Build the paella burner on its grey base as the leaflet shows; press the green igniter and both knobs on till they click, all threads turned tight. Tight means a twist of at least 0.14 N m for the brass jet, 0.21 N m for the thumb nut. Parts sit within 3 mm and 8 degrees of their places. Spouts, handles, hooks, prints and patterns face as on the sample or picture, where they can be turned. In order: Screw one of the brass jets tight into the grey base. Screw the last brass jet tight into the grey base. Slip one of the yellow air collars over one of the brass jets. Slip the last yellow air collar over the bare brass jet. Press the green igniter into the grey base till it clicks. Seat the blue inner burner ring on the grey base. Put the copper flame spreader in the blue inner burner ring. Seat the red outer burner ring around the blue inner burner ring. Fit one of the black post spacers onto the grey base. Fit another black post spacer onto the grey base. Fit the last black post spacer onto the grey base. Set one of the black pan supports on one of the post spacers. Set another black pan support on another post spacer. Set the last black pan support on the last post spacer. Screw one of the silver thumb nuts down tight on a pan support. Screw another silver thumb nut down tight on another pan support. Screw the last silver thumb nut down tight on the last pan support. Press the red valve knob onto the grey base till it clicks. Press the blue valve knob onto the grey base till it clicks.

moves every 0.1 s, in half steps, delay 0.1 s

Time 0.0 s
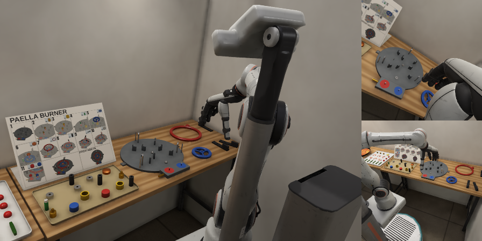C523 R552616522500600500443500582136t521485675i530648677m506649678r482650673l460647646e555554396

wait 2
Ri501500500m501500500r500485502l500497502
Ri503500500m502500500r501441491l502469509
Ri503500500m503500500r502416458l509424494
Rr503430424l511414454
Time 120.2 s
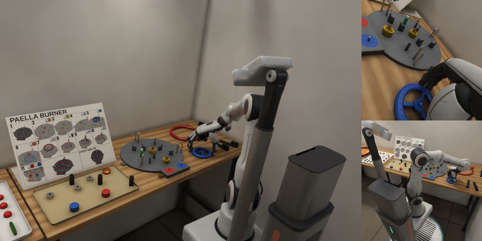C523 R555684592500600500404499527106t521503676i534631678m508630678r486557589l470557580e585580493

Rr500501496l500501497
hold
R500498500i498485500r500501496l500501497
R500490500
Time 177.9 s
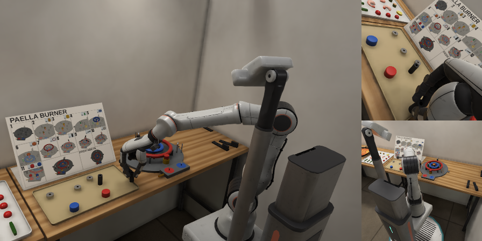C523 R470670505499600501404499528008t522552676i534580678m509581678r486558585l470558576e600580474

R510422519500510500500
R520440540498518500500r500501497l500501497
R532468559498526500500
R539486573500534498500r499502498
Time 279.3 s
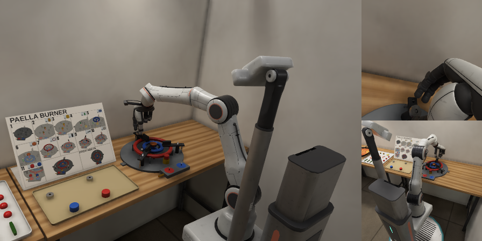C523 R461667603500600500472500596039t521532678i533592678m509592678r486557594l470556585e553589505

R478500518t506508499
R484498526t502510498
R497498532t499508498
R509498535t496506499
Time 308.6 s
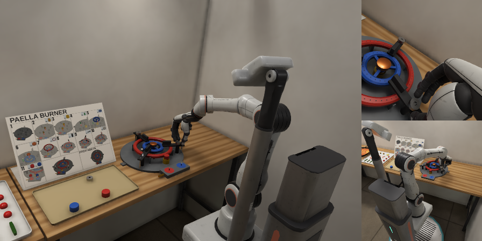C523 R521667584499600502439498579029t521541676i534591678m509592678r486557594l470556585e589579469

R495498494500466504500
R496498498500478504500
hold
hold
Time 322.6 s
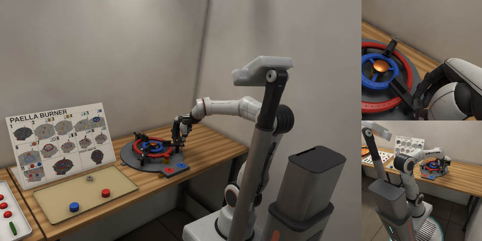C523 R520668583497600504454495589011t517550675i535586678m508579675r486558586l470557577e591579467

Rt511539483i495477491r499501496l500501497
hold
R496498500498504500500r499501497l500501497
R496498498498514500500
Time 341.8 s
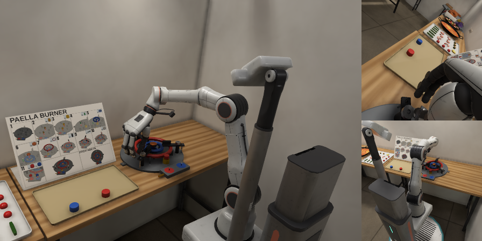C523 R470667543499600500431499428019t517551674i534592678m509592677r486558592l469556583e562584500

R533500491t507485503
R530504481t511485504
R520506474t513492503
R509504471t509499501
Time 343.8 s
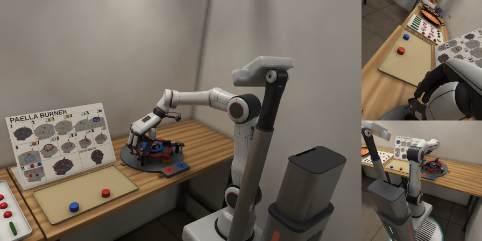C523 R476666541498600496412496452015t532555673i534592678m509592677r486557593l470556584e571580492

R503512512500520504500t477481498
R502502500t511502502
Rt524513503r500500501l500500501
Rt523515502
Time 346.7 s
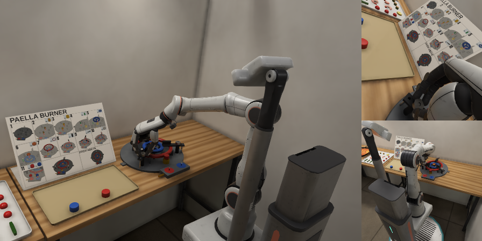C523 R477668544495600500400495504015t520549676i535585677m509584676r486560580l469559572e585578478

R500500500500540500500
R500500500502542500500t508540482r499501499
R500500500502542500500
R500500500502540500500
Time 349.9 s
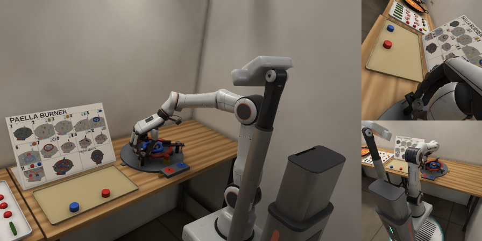C523 R477668544496600499403496474017t520547676i534587678m508584677r486557592l470556583e579579484

R502498500502540502500r500500496l501501496
R502498500502536502500t507539483i496479492m499481491r500501496
R502498500502524500500i495479492r500501496l501501497
Rt508539483r500501496l500501497
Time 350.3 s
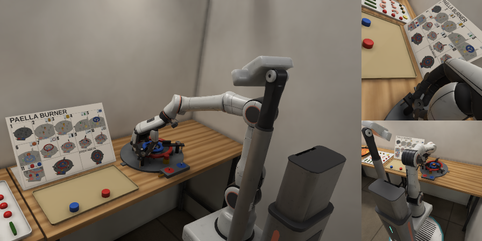C523 R477668544495600499400495500014t519549675i535585677m508583677r486558587l470557579e583578479

hold
Rr500501496l500501497
hold
R500498500500508500500t508539483i495478492r500501497l500501497
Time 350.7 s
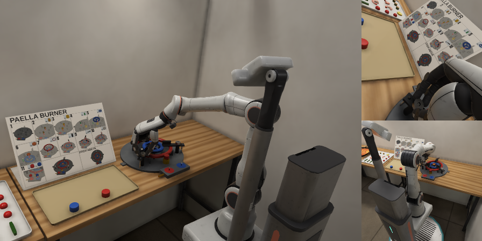C523 R477668544496600500400496503014t520549675i535585677m508582677r486558583l469558575e584578478

R500498500500520500500
R502500500502528500500m500483492r499502498
R502500500502530500500
R500500500502530500500
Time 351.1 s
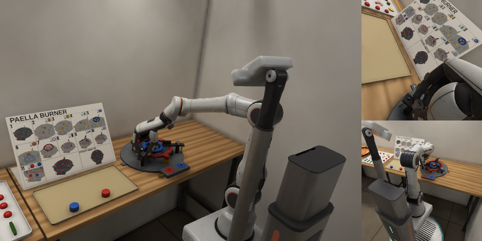C523 R477668544496600500401496516014t520549675i535586678m508582677r486560580l469559572e587578476

R500500500500528500500
R500500500500518502500
hold
R500500500502500500500
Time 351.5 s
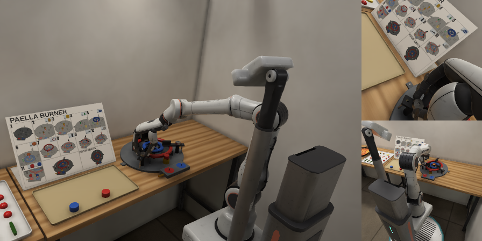C523 R477668544495600501406495534014t520548676i535585678m508582677r485561580l469559572e590578474

hold
hold
R500500500500508500500
R500500500500520498500
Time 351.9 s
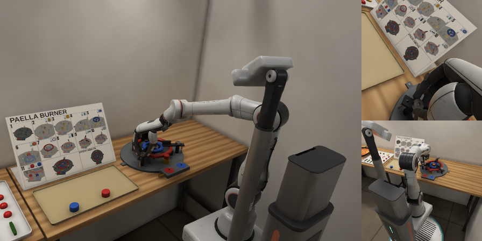C523 R477668544495600502406495535014t520548675i535585678m508582677r485561580l469559572e591578473

R502500500500528498500
R502500500500530500500
R500500500502528500500
R500500500502526500500t509540483i495477491l500501500
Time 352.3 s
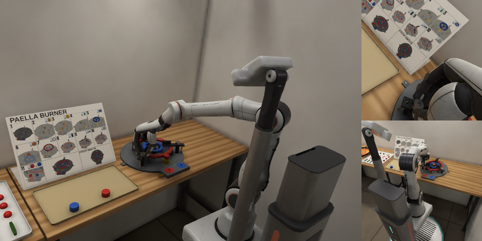C523 R477668544496600502414496550014t520548675i535585678m508582677r485561580l469559572e592579473

R500500502500518500500
hold
hold
R502500502500484498500t509535486i496481493m500485493
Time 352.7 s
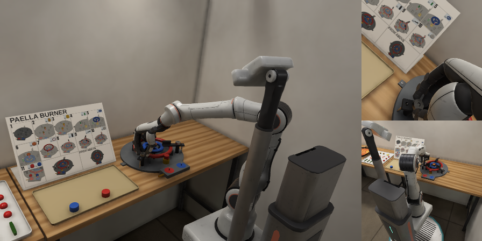C523 R477668544496600502421495561014t519548676i534585678m508582677r485561580l468560572e593579473

R502498502500470498500t504515495i498492497m500494497
R502498502500464500500t499500500i499500500m500501500
R502498502500462502500t498499500i500501500
R500498502498458500500t498498500i500501500m500502500
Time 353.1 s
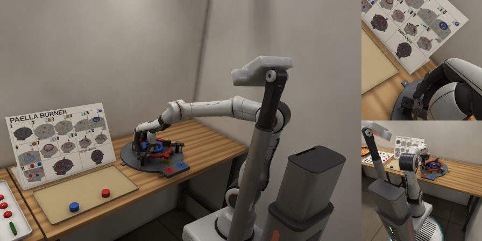C523 R477668544497600502411496545016t521547676i535587678m508583677r485561580l468560572e592579473

R500500502498456500500t498499499i500501499m500502500
R500500500498452500500t499497499i500503499m500505500r500500501l500500501
R502498500498452502500t501495500i499506500m500509500r500498506l500500504
R502498502498452502500i499504500m501509500r500498505l501498505
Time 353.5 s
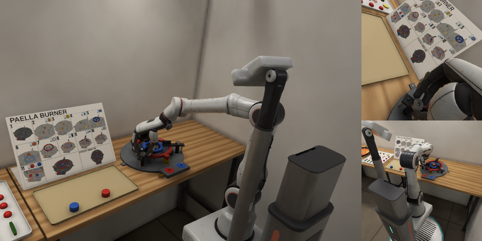C523 R477668544496600501401496514022t519544675i535589678m508586677r485561580l468560572e586578476

R502498502500450500500t502498501m501504500r500498509l502496508
R502500502500452498500t501504501i500496500m500497501r500498510l502496509
R500502502498458498500t501504501m500496501
R502502504498466498500t500505500m500496500
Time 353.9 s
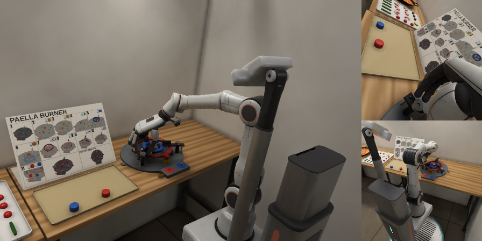C523 R477667544495600500403495477030t521541676i534592678m509593678r486558590l469556581e579579484

Rt500505500i500496500m500495500
Ri500496500m500495500
R502500498500502500500t500499500i500501500m500495500
R502500498500508500500m500498500
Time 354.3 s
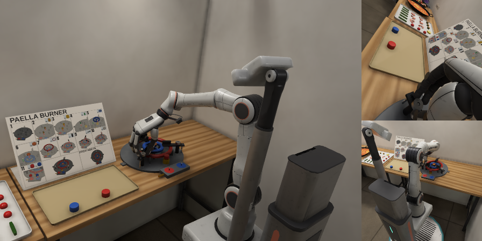C523 R477667545496600498407496463021t521546677i534589678m509587678r486557594l470555585e575579488

R504500500500518500500t501514496i498493498m500495497r500500498l500501499
R504500500500528500500t503530490i497485496m499488494r500500496l501500496
R504498498500536500500t505541483i497478493m499481491r500500496l501501496
R502500498500540502500t506542482i496478492m499481491r500500496l501501496
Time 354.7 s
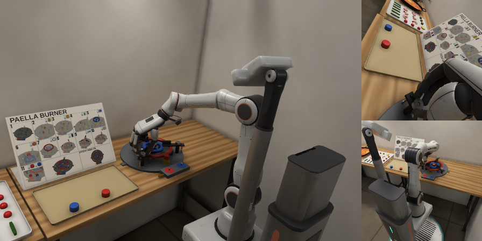C523 R477668544496600498403496475017t520548676i534588678m509584677r486557592l470556583e578579485

R502498500502538502500t507537485i496481493m499483492r500500496l501501496
R502498500502530500500t508533487i496484494m499485493r500501496
R500498502502516500500t510531488m499485493r500501496l500501497
Rt511535486i497483494m499483492r500501496l500501497
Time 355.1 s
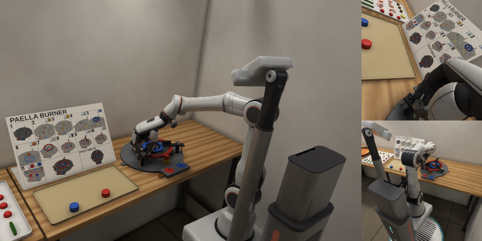C523 R477668544495600499400495501015t516549676i534586678m509584677r486557587l470557578e584578479

Rt512540483i496481493m499481491r500501496l500501497
Rt512541482i496479492r500501496l500501497
R502498502502504500500l500501497
R502498502502514500500t513541482r500502498l500501498
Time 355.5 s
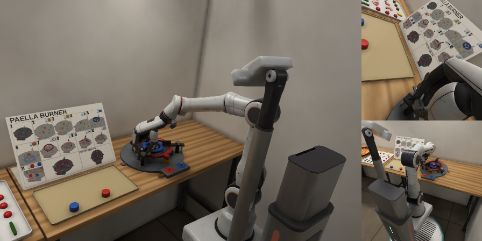C523 R477668544495600499400495503014t517549676i534586678m508584677r486558582l469558574e584578478

R502500502500524500500
R502500502500530500500
R502500500502532500500t514541482m499481490r499502499
R500500500502530500500
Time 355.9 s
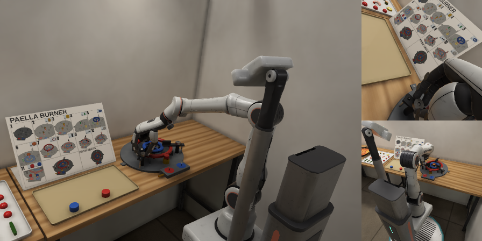C523 R477668544496600500402496521014t517549676i535586678m509584677r486560580l469559572e588578475

R500498502502524500500
hold
Rt515541482m499481491
hold
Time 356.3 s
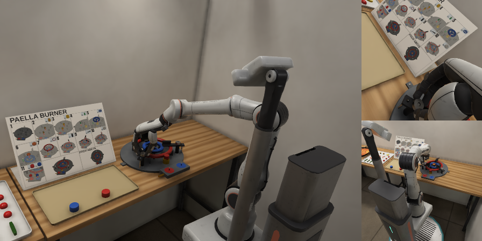C523 R477668544496600501406495533014t517549676i535586678m508584677r485561580l469559572e590578474

hold
R500500502500512500500t516542482i495478492
R502500502500524500500
R502500500500530500500
R498500496500532500500t514541481i495475490m500492496
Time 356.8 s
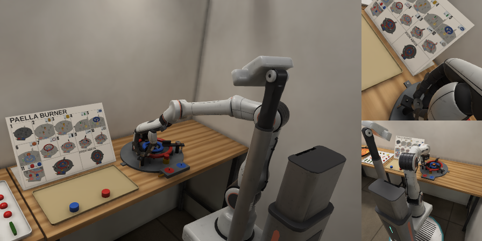C523 R478668545496600502409496541010t519550676i535587678m508577674r485561580l469559572e591579473

R495500494500530500500
R498500496500524500500
R496500496500516500500
Rt518540481i494474489
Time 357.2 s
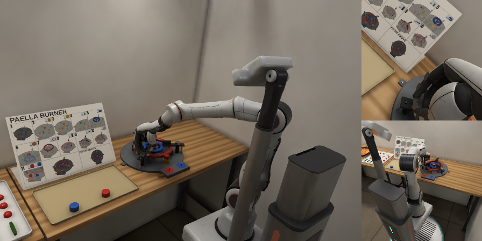C523 R478668544496600502419495559009t517551675i535587678m508577674r485561580l469559572e593579472

hold
hold
R496498496t510521493i497487496m500496499
Rt500501500i501500500m500499500
Rt500499500i500501500m500501500
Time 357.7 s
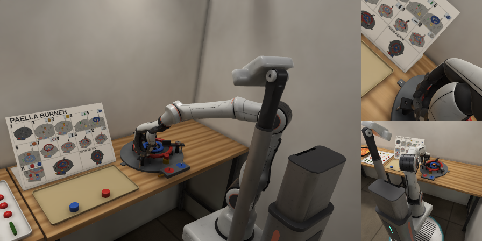C523 R478668544496600503421495561010t516551675i535587678m508577675r485561580l469559572e593579472

R498498496t501499500i500502500m500502500
Rt502500499i500502500m500503500
Rt502499500i500503500m500503500
Rt504491500i500508500m501511501r500497504l501498504
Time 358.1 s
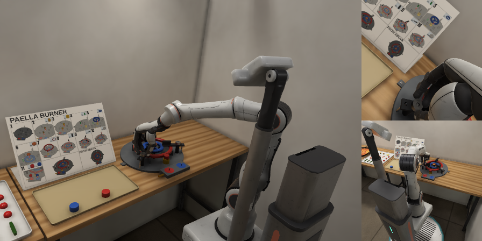C523 R477668544496600503421495561017t515547675i535590678m508581675r485561580l469559572e593579473

Rt506489501i499507500m501516502r500496505l500498504
Rt507489501i499503500m502517503r500497509l501497508
Rt503497501m501507502r500499507
Rm500500501r500500506l501500505
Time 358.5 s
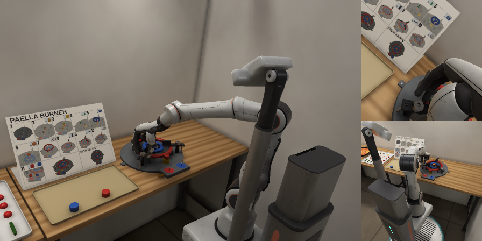C523 R477668544496600503421495561040t522535677i534595678m509598678r486557589l469556580e593579473

R502490502t500502500l501500502
R502478498t500498500i500503500m500501500r500500503l501500503
R497462488500496500500t500496500i500505500m500504500r500500503
R490456475500492500500
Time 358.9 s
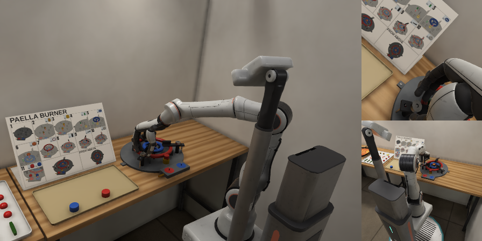C523 R477665543496600503421496561040t521536677i534597678m509597678r486557592l470556583e594579472

R475466450500486500500l500500501
R465486429500482498500
R460496417498480498500
R458500410498476498500
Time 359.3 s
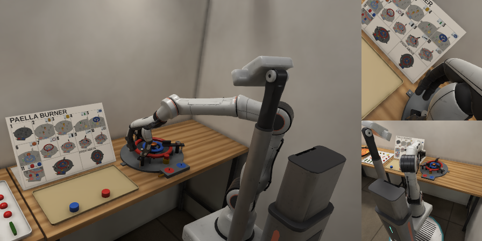C523 R471659532497600503415496552046t521533677i534600678m509600678r486557594l469556585e596579472

R458500412498476498500
R458500412496476498500
R455500408496476500500
R458500410496476500500
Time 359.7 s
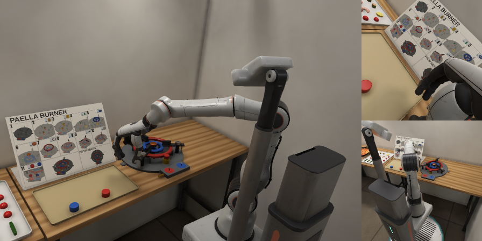C523 R460659510499600502406498534046t521533677i534600678m509600678r486557594l469556585e593579476

R458500410498476500500
R458502413498476500500
R460510417496478500500
R468522433496482500500
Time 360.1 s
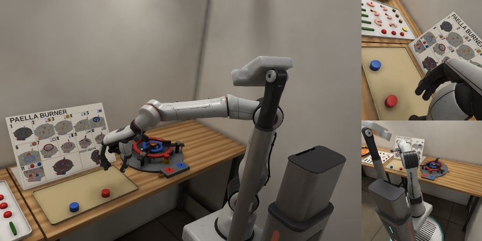C523 R451660491500600501402500517046t521533677i534600678m509600678r486557594l469556585e586578478

R478538454496488500500
R490550475498494500500
R497544492498498502500
R500528498
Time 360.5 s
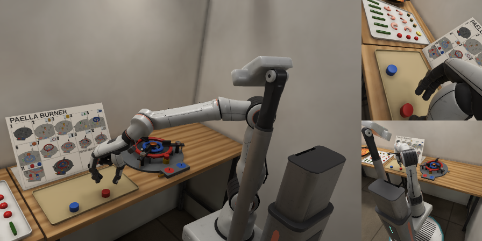C523 R447669484500600501401500511046t521533677i534600678m509600678r486557594l469556585e580578478

R502514502
hold
hold
hold
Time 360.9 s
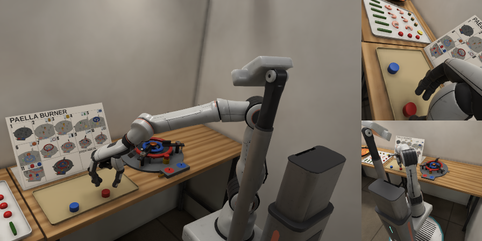C523 R447671484500600500401500511046t521533677i534600678m509600678r486557594l469556585e580578478

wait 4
R500498502
hold
hold
R502498500
R502502500
R500512502
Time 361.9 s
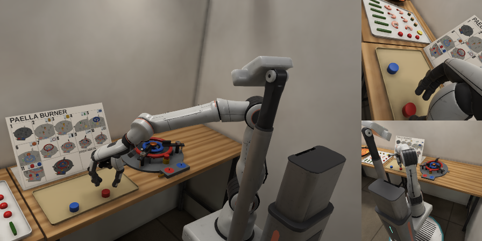C523 R447671484500600500401500511046t521533677i534600678m509600678r486557594l469556585e580578478

R500528502
R500542502
R500542502t500507500i500494500m500494500
R500530502t500512500i500488500m500489500
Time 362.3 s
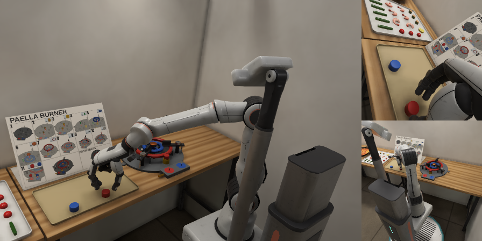C523 R447677484500600500401500511046t521533677i534600678m509600678r486557594l469556585e578578478

R502516500t500513500i500487500m500488500
Rt500512500i500488500m500488500
Rt501503499i499498499m500500499r500500499
Rt502511496i498496497m500498497r500500496l501501497
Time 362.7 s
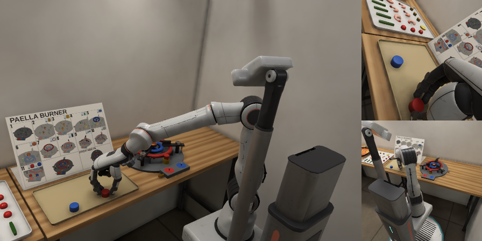C523 R446681484499600500401499511026t521542678i535590679m509589679r486557594l469556585e576579478

Rt503519493i497493496m499495496l501501496
Rt502513496i499494498m500496498r500500496
Rt501510497i499493498r500500496l501501496
Ri499492498r500500496
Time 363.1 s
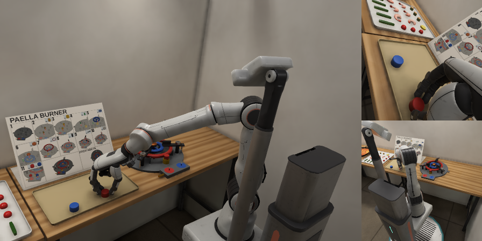C523 R446681484500600500401500511025t522544676i534592678m509590677r486557589l470557581e576579478

Rr500501496l501501497
Rr500501496l500501497
hold
R502494502t501511497r500501496l500501497
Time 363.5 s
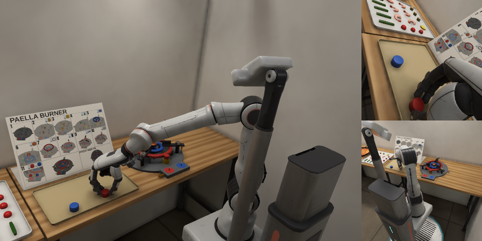C523 R446681484500600500401500511026t522543676i534591678m509590677r486558585l470558577e576579478

R502484502
R509466505r500501497l500501497
R519450514500498500500r499502498
R539452531500494500500
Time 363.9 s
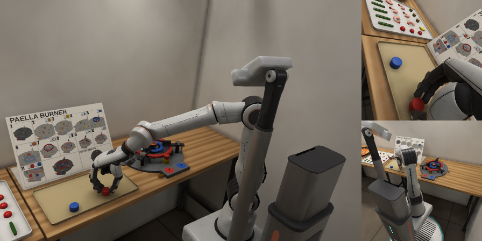C523 R448676485499600500401499511026t522544676i534591678m509590677r486559581l469559573e580578478

R563472550500490500500t501512497r499502499
R580488565500490498500t501514496i498491497m500495498
R584496567500490498500t501516495i498490497
R582500567500488498500t502517495m499494497
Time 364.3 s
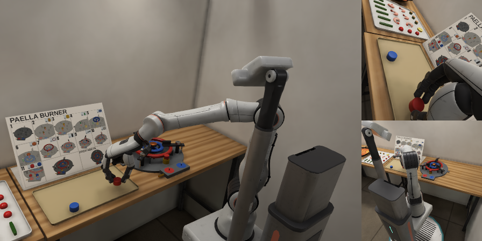C523 R459671494499600500400499506025t521544676i534591678m509590677r485561580l469560572e590578477

R585500569500488498500
R583500569500490498500
R582500567500490496500
R584502567500490496500
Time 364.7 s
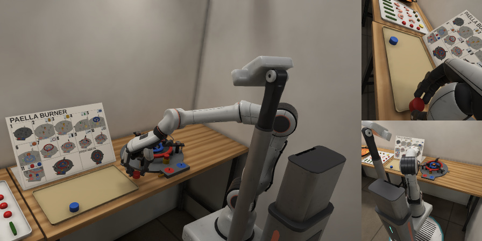C523 R479671510498600500400498496025t521544676i534591678m508589676r485561580l469560572e601580468

R585500569500490496500
R583502569500488496500
R581500569502488496500
R578502563502490496500
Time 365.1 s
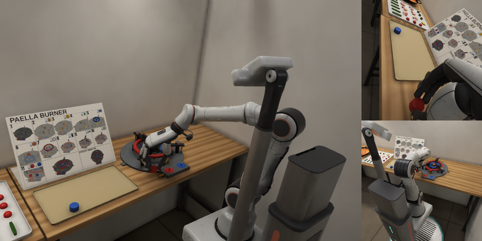C523 R495671523498600500401498489025t521544676i534591678m508589676r485561580l469560572e601581463

R567500554500492496500
R550504540500494496500
R533508527
R515508513499498494500
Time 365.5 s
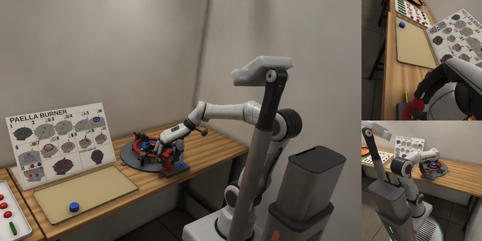C523 R509671534497600500402497483025t521544676i534591678m508589676r485561580l469560572e596581461

Rt501513496i499491497m501496499
R502502502t500510497i499493498m501498500
hold
hold
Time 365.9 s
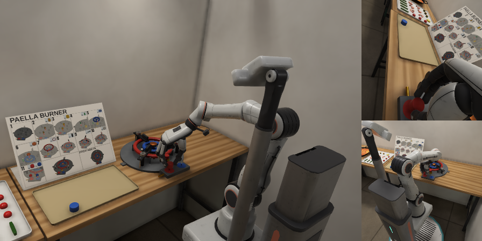C523 R511672536500600500402500482025t521544676i534591678m509590677r485561580l469560572e594580462

R500502500t502511498
R502508502498500500500
R502512502496500500500
R502512502
